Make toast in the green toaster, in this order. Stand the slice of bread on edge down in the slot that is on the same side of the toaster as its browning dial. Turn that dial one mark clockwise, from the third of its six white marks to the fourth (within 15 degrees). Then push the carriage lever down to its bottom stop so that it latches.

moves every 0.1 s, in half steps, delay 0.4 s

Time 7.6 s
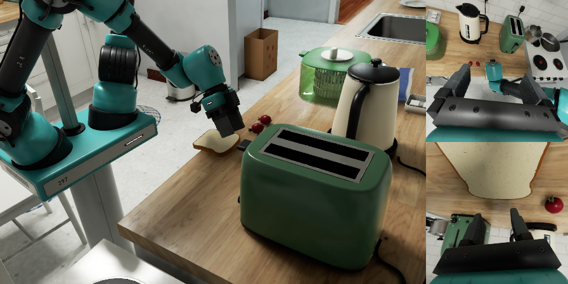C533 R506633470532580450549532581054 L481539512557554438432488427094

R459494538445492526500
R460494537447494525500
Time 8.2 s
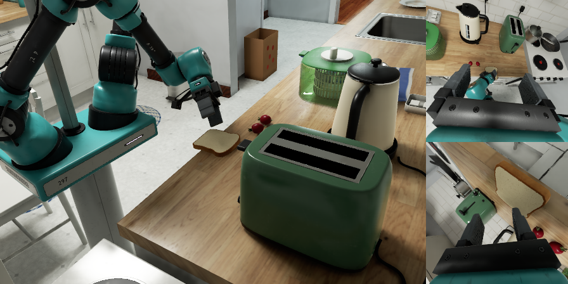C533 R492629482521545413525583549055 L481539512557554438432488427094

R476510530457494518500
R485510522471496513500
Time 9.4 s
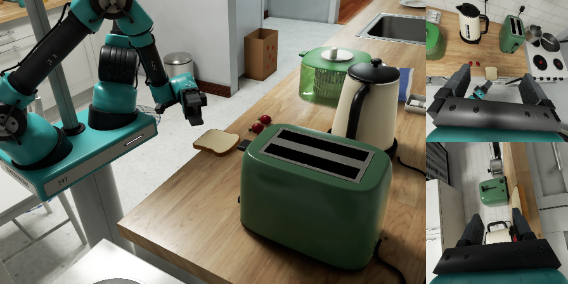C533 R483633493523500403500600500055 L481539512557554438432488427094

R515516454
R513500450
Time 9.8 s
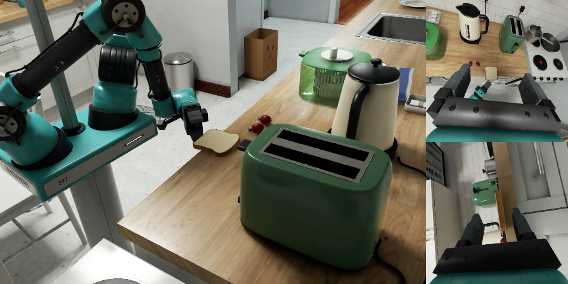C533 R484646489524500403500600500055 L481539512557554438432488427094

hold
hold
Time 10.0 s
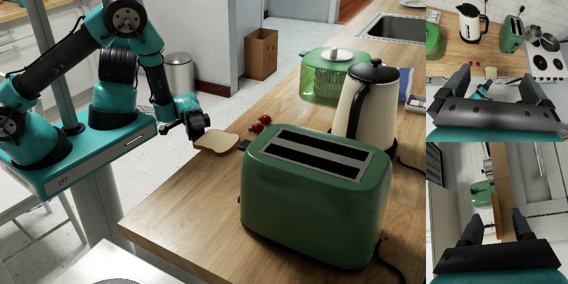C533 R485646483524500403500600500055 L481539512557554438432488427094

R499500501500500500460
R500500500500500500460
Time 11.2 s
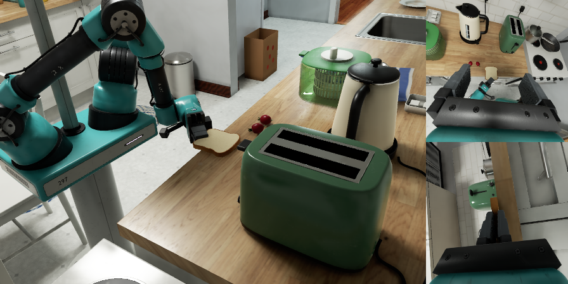C533 R486646481525500403500600500007 L481539512557554438432488427094

R491426490508516482500
R485430481516528467500
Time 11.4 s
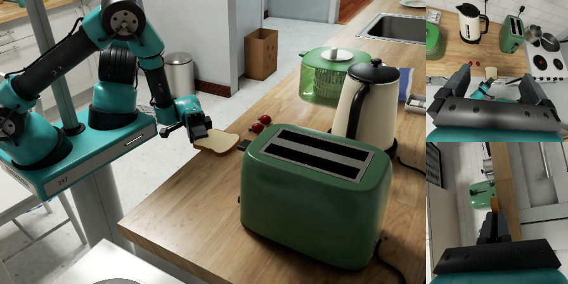C533 R486646481525500403500600500007 L481539512557554438432488427094

R483440478520534460500
R483452475523538457500
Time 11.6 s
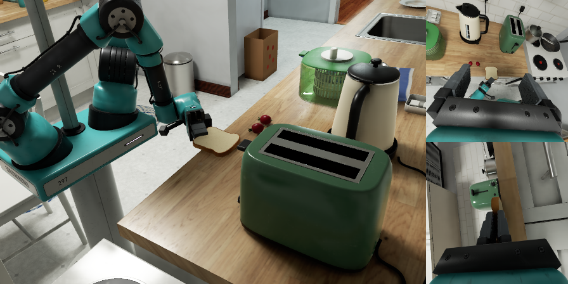C533 R486639480523501403501600501007 L481539512557554438432488427094

R483458475522540456500
R484458474520540454500
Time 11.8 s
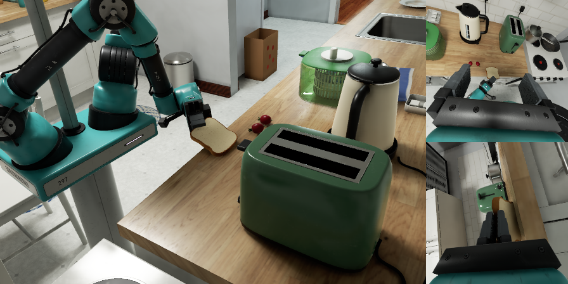C533 R484632478514504401513599506007 L481539512557554438432488427094

R488458473520540454500
R491460470522540456500
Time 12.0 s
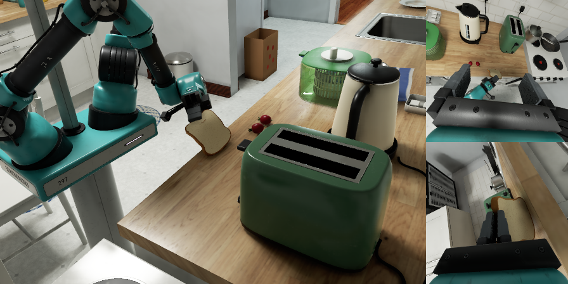C533 R482626476501511401530595511007 L481539512557554438432488427094

R497462467520540454500
R500462465517538454500
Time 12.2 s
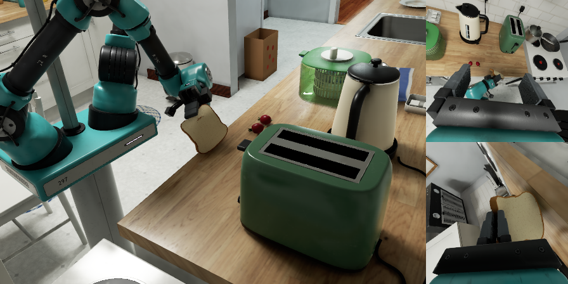C533 R480622473488520403548587512007 L481539512557554438432488427094

R503464462519540453500
R507466463519538455500
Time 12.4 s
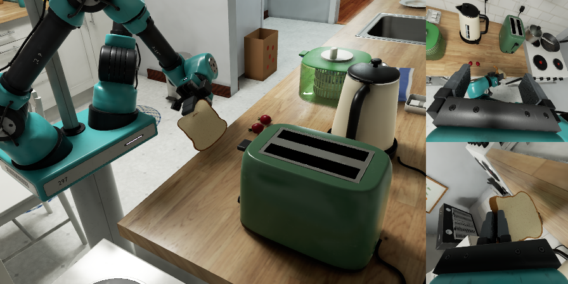C533 R479617469478531407564576510007 L481539512557554438432488427094

R511468462517538454500
R513468461517540454500
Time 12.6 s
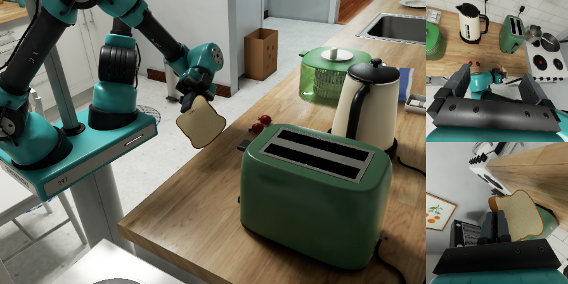C533 R479613465471541414578563504007 L481539512557554438432488427094

R514470460517540454500
R519468458516540453500
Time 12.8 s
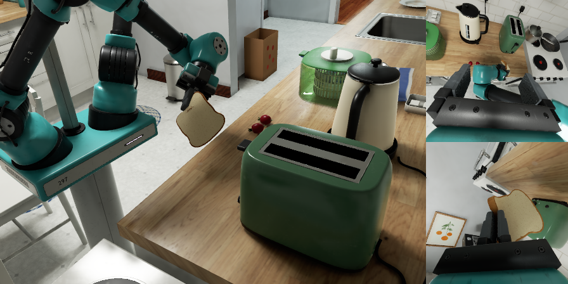C533 R480610461467553422587549496007 L481539512557554438432488427094

R520470457515540454500
R520470457513540455500
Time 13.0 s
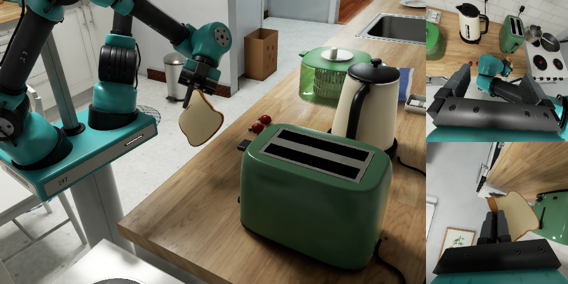C533 R482606457466564431593533485007 L481539512557554438432488427094

R522470456513540455500
R524468456515540454500
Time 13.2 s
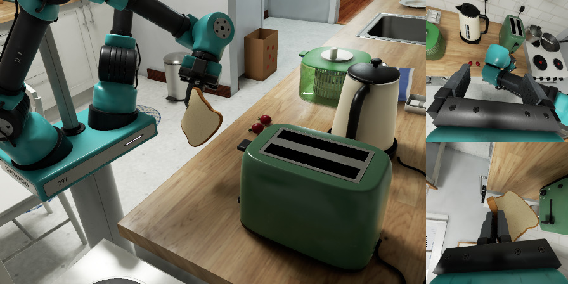C533 R484603453468574440594518472007 L481539512557554438432488427094

R524468456515540454500
R524468456512542454500
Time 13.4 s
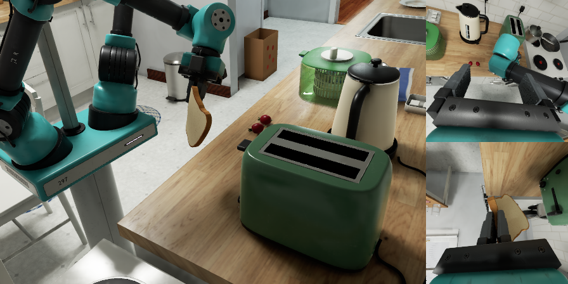C533 R486600448473582449591504458007 L481539512557554438432488427094

R526466452512544454500
R527466453512542454500
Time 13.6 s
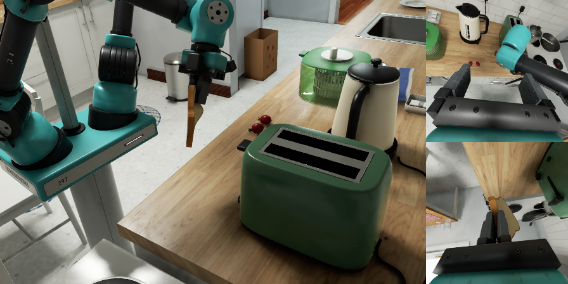C533 R489596443480588457582491444007 L481539512557554438432488427094

R529466452512542454500
R528462450512544454500
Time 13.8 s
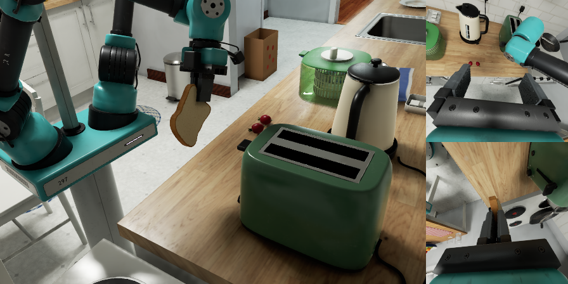C533 R491593438490593464570481431007 L481539512557554438432488427094

R529462449513544455500
R529462449513544455500
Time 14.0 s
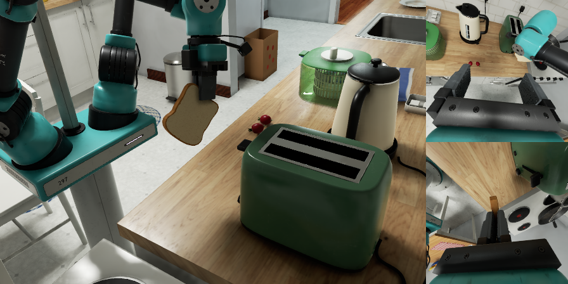C533 R494589433501595469554474420007 L481539512557554438432488427094

R529462449512544454500
R529460446512544454500
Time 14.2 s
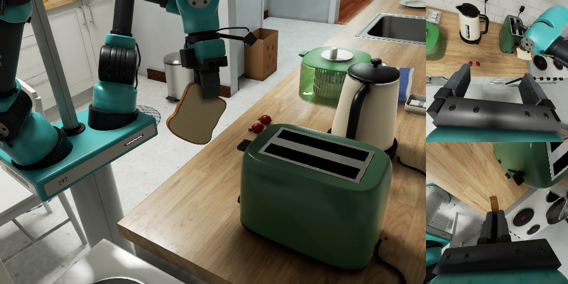C533 R497585428512595472534470411007 L481539512557554438432488427094

R529462446512544457500
R529460446512544457500
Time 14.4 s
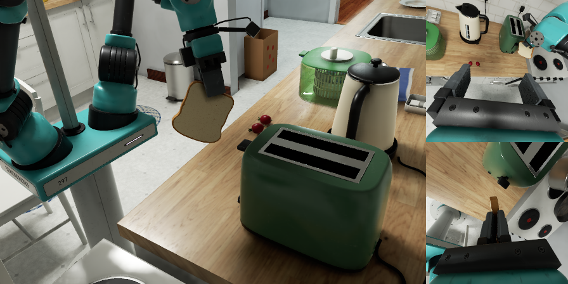C533 R501581422523594474514470405007 L481539512557554438432488427094

R528460447510544455500
R526462449510542458500
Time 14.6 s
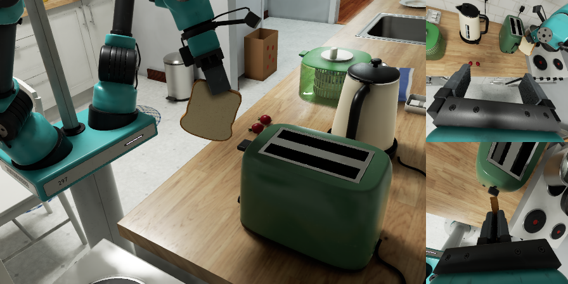C533 R504577416535590473493474404007 L481539512557554438432488427094

R522468458510534466500
R514478471507524475500
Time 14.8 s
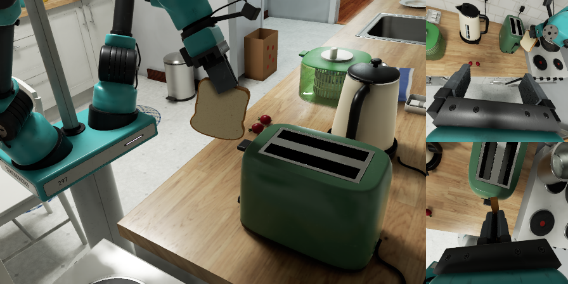C533 R507573411544585471473482406007 L481539512557554438432488427094

R508488485503512486500
hold
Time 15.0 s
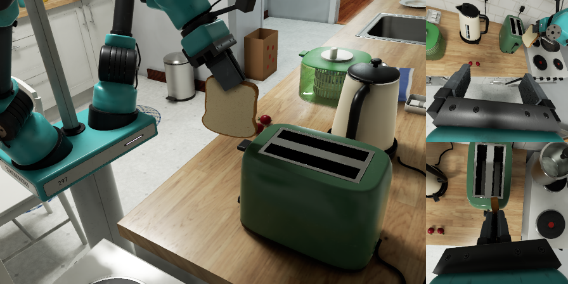C533 R510568405552578466455491411007 L481539512557554438432488427094

R500500500499500499500
hold
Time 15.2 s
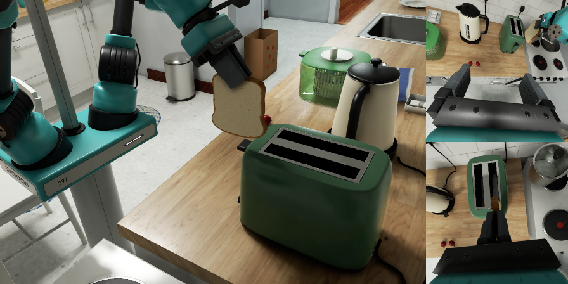C533 R512566401556574463446499416007 L481539512557554438432488427094

hold
hold
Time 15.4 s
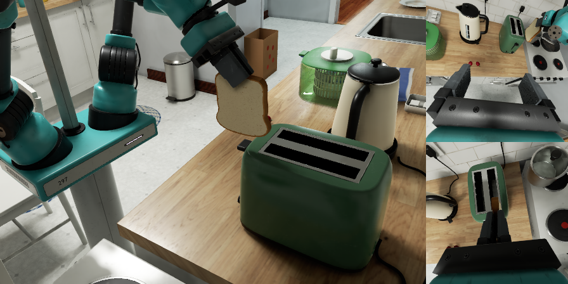C533 R512565401557573463445500416007 L481539512557554438432488427094

hold
R525502488
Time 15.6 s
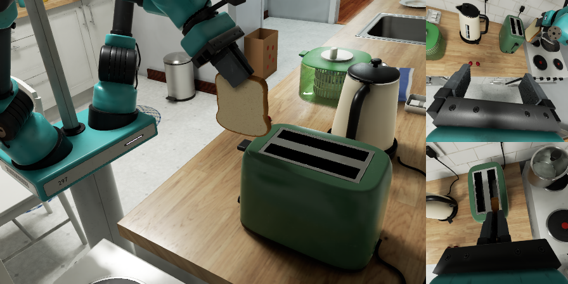C533 R512565401557573462445500417007 L481539512557554438432488427094

R553506475
R578512464499498499500
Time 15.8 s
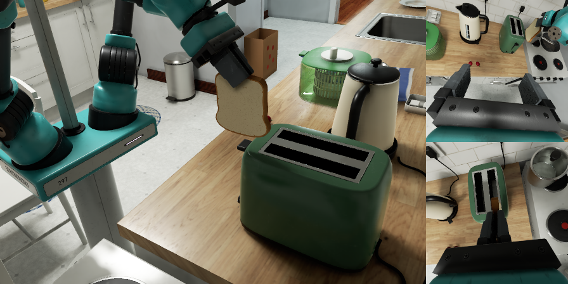C533 R512565401557573462445500417007 L481539512557554438432488427094

R588510457497496497500
R584512461497496497500
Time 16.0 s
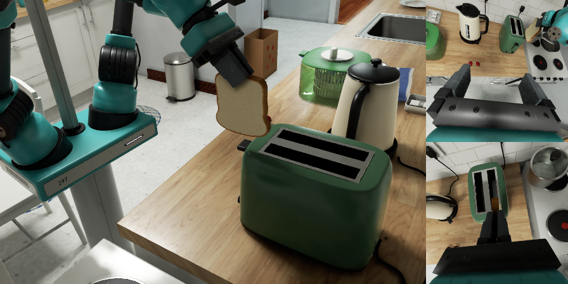C533 R514565400557573462445500417007 L481539512557554438432488427094

R569508469
R561510471497498497500
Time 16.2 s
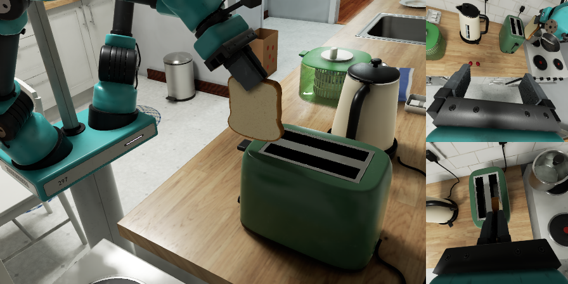C533 R522566396558573463446500416007 L481539512557554438432488427094

R545526478
R529540484
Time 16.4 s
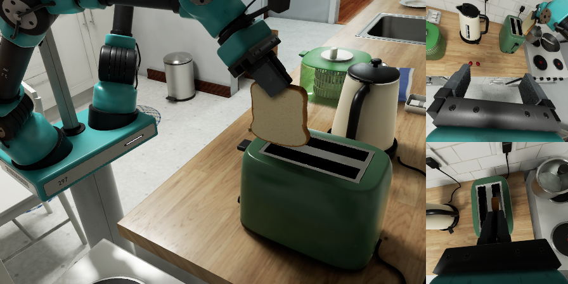C533 R531568392559572463447500415007 L481539512557554438432488427094

R516550494500500500500
R506552497
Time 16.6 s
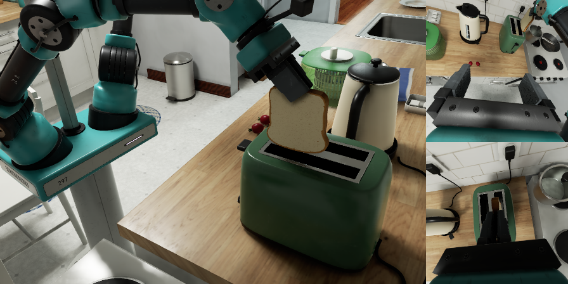C533 R538569389560571463448500415007 L481539512557554438432488427094

R503556497501500501500
R503558497503500503500
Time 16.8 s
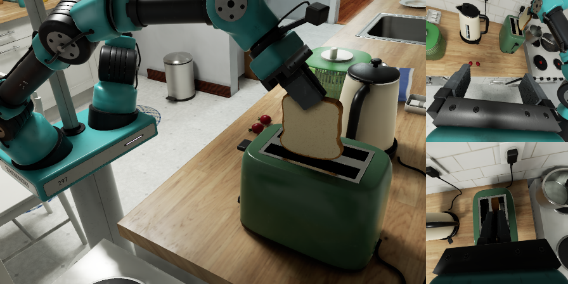C533 R541573387560571463448500415007 L481539512557554438432488427094

R503554500503500503500
R501544499501500501500
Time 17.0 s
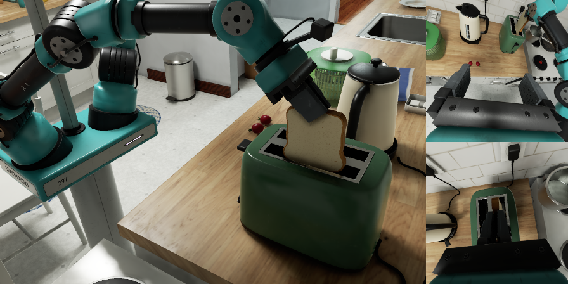C533 R542579386560571463448500415007 L481539512557554438432488427094

R501528499
hold
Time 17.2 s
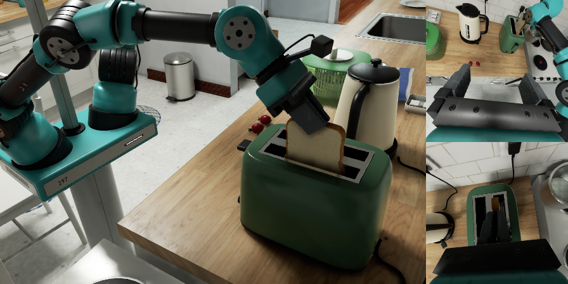C533 R543586386559572464448500415007 L481539512557554438432488427094

hold
hold
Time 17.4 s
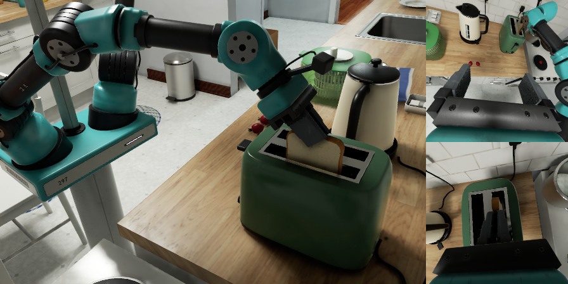C533 R543590386559573464448500415007 L481539512557554438432488427094

R499500499501500501527
hold
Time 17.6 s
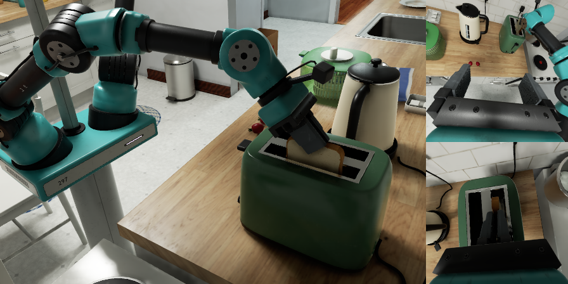C533 R543592386558573464448500415007 L481539512557554438432488427094

R500500500500500500500
hold
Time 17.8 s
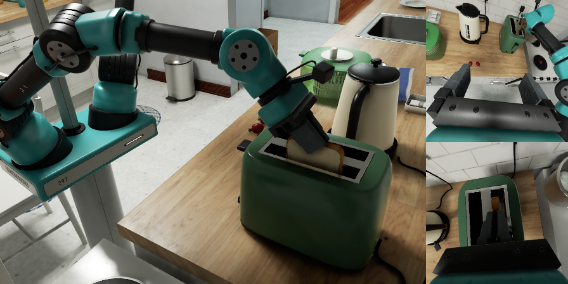C533 R543592386558573464448500415007 L481539512557554438432488427094

hold
hold
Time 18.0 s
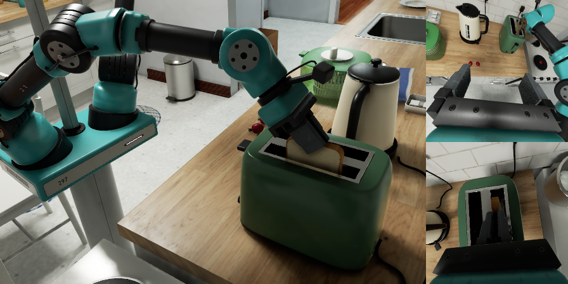C533 R543592386558573465448500415017 L481539512557554438432488427094

hold
R490490507
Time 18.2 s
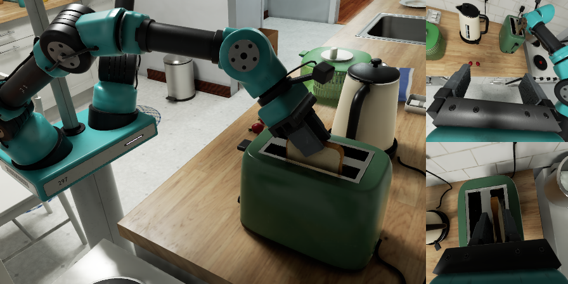C533 R543592386558573465448500415034 L481539512557554438432488427094

R475472515
R453462529497500503500
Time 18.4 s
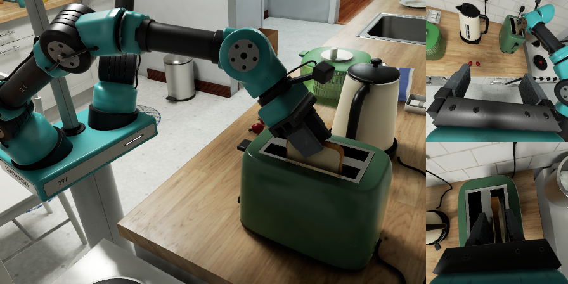C533 R543592386558573465448500415034 L481539512557554438432488427094

R433472543497500508528
R420488552495500513500
